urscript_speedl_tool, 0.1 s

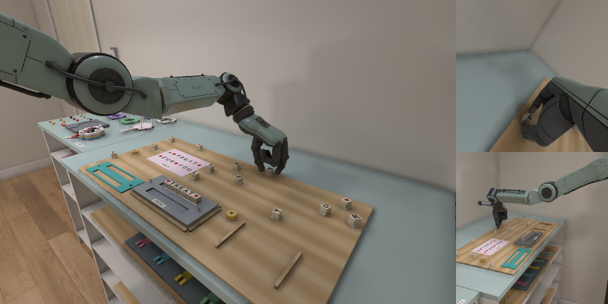R 120 326 632, 5 100 -3, 87 -6 -49, 16, tips 19 32 148, 21 81 150, 8 52 89, -13 48 80. Base. Camera 1220, 0 40 92, 100 1 0

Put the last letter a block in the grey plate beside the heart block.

speedl(in_tool([0.009, 0.004, 0.004, 0.00, 0.00, 0.00]), a=5)
rq_move(230)
set_thumb([-0.002, 0.033, 0.000])
set_index([0.000, -0.030, 0.000])
set_middle([0.000, 0.000, 0.000])
set_ring([0.000, 0.000, 0.000])
set_base([0.000, 0.000, 0.00])
